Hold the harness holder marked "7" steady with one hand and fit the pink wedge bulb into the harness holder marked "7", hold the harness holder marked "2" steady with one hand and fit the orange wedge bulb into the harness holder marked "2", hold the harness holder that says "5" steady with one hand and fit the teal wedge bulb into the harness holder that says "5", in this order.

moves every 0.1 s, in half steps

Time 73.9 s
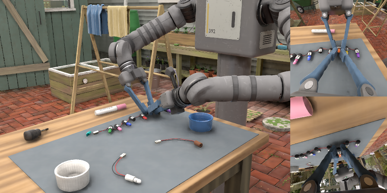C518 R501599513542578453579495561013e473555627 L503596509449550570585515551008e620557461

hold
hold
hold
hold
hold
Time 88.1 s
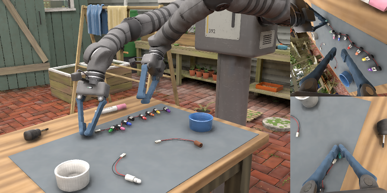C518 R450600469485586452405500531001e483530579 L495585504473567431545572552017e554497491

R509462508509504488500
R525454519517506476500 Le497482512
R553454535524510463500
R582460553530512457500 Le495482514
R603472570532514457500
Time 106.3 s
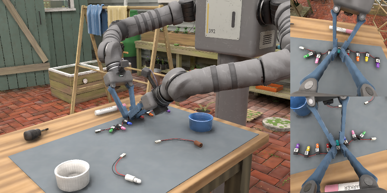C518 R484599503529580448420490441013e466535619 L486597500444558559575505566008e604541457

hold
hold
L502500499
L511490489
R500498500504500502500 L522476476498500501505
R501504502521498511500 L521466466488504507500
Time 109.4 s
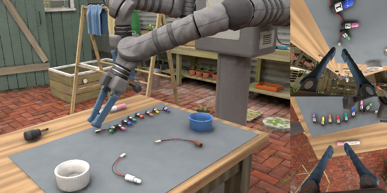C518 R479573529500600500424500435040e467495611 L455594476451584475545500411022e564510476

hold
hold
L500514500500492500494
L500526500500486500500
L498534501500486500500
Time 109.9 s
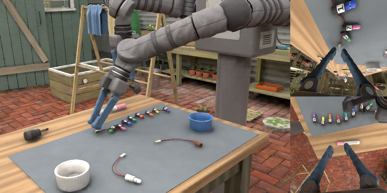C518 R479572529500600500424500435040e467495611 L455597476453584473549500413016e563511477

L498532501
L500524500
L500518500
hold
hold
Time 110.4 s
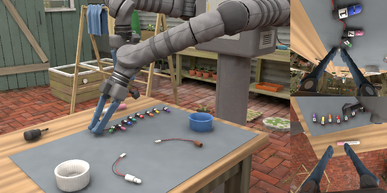C518 R479572529500600500424500435040e467495611 L455601476453584472551500414016e561514479

hold
L500502500500500500484
hold
hold
hold
L500500500
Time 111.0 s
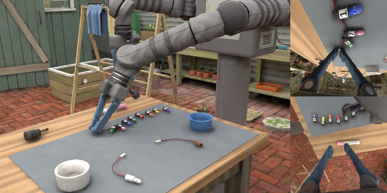C518 R479572529500600500424500435040e467495611 L455601476453584472551500414005e561514479

L500498500
L500496497501498502500
L498492484506488508500
L493486468510478515500
L489486447513470520500
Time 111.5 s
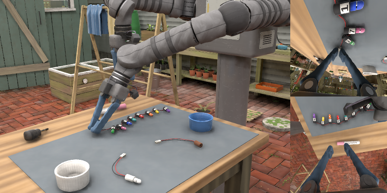C518 R479572529500600500424500435040e467495611 L454599473451583471557505418005e562514478

L491488433516468523500
L494492424516468523500
L494494421516470523500
L493496419514472522500
L491498421516474520500
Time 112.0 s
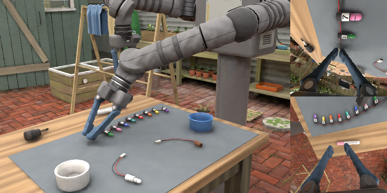C518 R479572529500600500424500435040e467495611 L453598458446578469571524434005e567518474

L490498419516476520500
L490500422516476520500
L487500421516476520500
L485502423516474520500
L481502421518472524500
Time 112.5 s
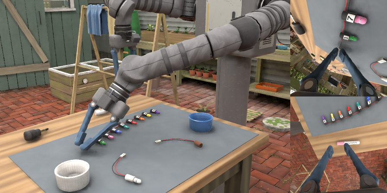C518 R479572529500600500424500435040e467495611 L450598441440574469577541451005e569525473

L479506425518472524500
L480506432518474524500
L483508445516476520500
L487506464510484515500
hold
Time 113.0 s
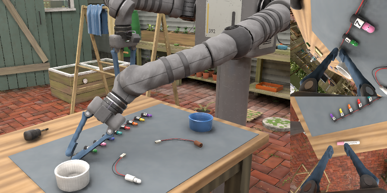C518 R479572529500600500424500435040e467495611 L447599430436569467577557470005e565532478

hold
L499500498
hold
hold
hold
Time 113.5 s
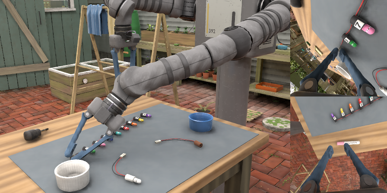C518 R479572529500600500424500435040e467495611 L447599429435568466576557470005e565532479

hold
hold
L500498500502500499510
L500496500502500499509
hold
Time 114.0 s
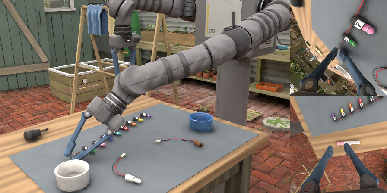C518 R479572529500600500424500435040e467495611 L447599429435569467576557470015e565532479

L501496502
L509488505
L520474510500500500515
L541452514
L559432517
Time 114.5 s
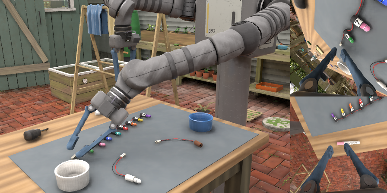C518 R479572529500600500424500435040e467495611 L450594431436569466576557470019e569528473

L577422521500500500500
L587420521
L595426517
L598430515
L598436512
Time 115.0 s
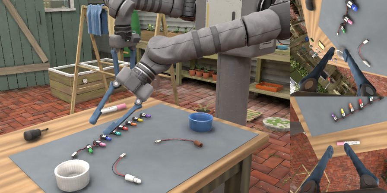C518 R479572529500600500424500435040e467495611 L468578435435568466576558470030e590515457

L593440511
L581450510
L566460507
L544476504
hold
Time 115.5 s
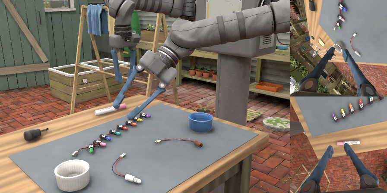C518 R479572529500600500424500435040e467495611 L483569436435568466576558470030e606508451

hold
hold
L500498500
hold
hold
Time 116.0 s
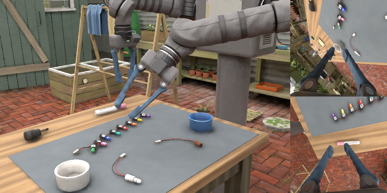C518 R479572529500600500424500435040e467495611 L483569436436569466576557470030e607508451

hold
hold
hold
hold
hold
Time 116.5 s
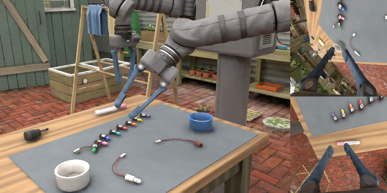C518 R479572529500600500424500435040e467495611 L483569436436569466576557470030e607508451

hold
hold
hold
hold
hold
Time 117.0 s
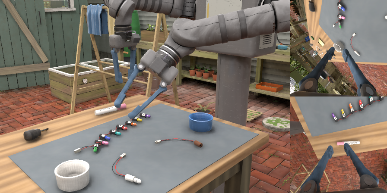C518 R479572529500600500424500435040e467495611 L483569436436569466576557470030e607508451

hold
hold
hold
hold
hold
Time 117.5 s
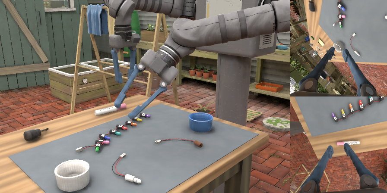C518 R479572529500600500424500435040e467495611 L483569436436569466576557470030e607508451

hold
hold
hold
hold
hold
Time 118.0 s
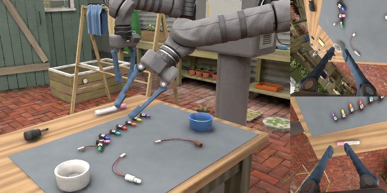C518 R479572529500600500424500435040e467495611 L483569436436569466576557470030e607508451

hold
hold
hold
hold
hold
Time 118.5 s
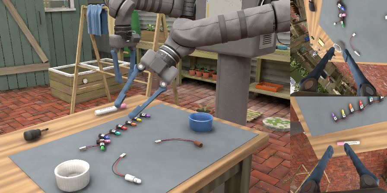C518 R479572529500600500424500435040e467495611 L483569436436569466576557470030e607508451

hold
hold
hold
hold
hold
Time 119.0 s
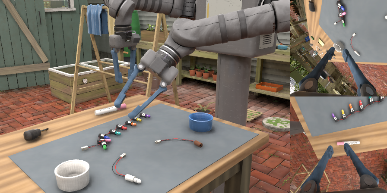C518 R479572529500600500424500435040e467495611 L483569436436569466576557470030e607508451

hold
hold
hold
hold
hold
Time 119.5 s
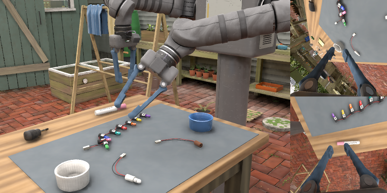C518 R479572529500600500424500435040e467495611 L483569436436569466576557470030e607508451

hold
hold
hold
hold
hold
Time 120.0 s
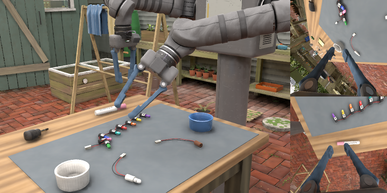C518 R479572529500600500424500435040e467495611 L483569436436569466576557470030e607508451

hold
hold
hold
hold
hold
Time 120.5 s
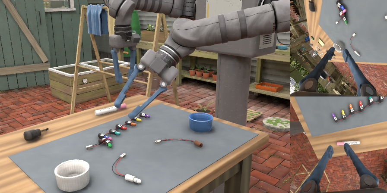C518 R479572529500600500424500435040e467495611 L483569436436569466576557470030e607508451

hold
hold
hold
hold
hold
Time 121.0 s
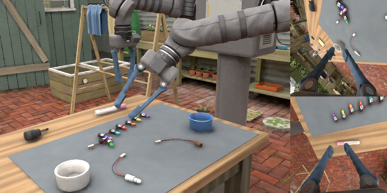C518 R479572529500600500424500435040e467495611 L483569436436569466576557470030e607508451

hold
hold
hold
hold
hold
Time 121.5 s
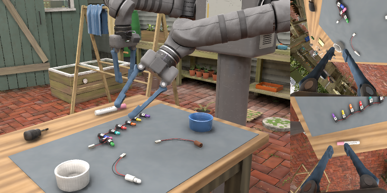C518 R479572529500600500424500435040e467495611 L483569436436569466576557470030e607508451

hold
hold
hold
hold
hold
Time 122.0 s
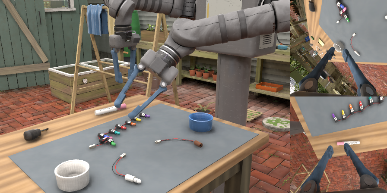C518 R479572529500600500424500435040e467495611 L483569436436569466576557470030e607508451

hold
hold
hold
hold
hold
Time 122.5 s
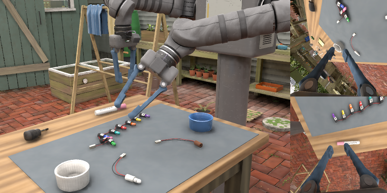C518 R479572529500600500424500435040e467495611 L483569436436569466576557470030e607508451

hold
hold
hold
hold
hold
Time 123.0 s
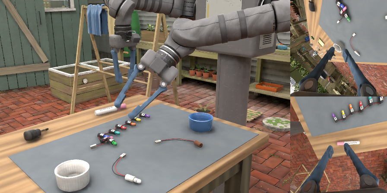C518 R479572529500600500424500435040e467495611 L483569436436569466576557470030e607508451

hold
hold
hold
hold
hold
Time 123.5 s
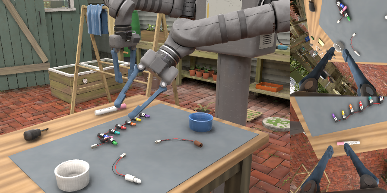C518 R479572529500600500424500435040e467495611 L483569436436569466576557470030e607508451

hold
hold
hold
hold
hold
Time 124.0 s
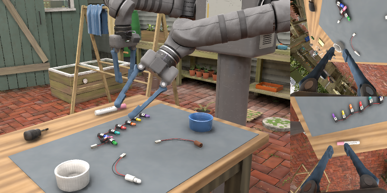C518 R479572529500600500424500435040e467495611 L483569436436569466576557470030e607508451

hold
hold
hold
hold
hold
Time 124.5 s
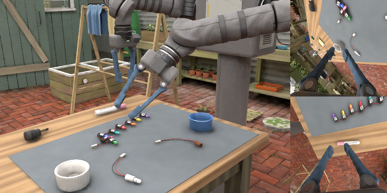C518 R479572529500600500424500435040e467495611 L483569436436569466576557470030e607508451

hold
hold
hold
hold
hold
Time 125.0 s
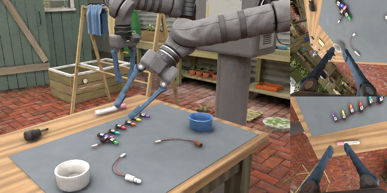C518 R479572529500600500424500435040e467495611 L483569436436569466576557470030e607508451

hold
hold
hold
hold
hold
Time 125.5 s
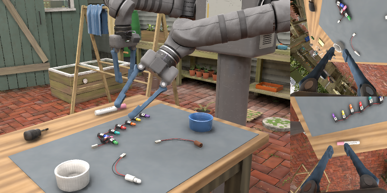C518 R479572529500600500424500435040e467495611 L483569436436569466576557470030e607508451

hold
hold
hold
hold
hold
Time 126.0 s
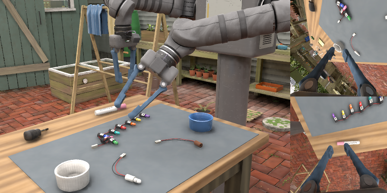C518 R479572529500600500424500435040e467495611 L483569436436569466576557470030e607508451

hold
hold
hold
hold
hold
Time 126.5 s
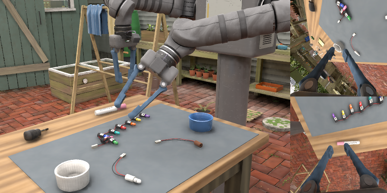C518 R479572529500600500424500435040e467495611 L483569436436569466576557470030e607508451

hold
hold
hold
hold
hold
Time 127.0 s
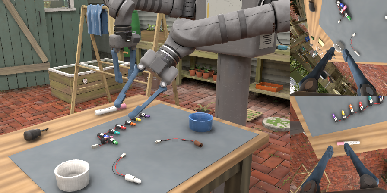C518 R479572529500600500424500435040e467495611 L483569436436569466576557470030e607508451

done
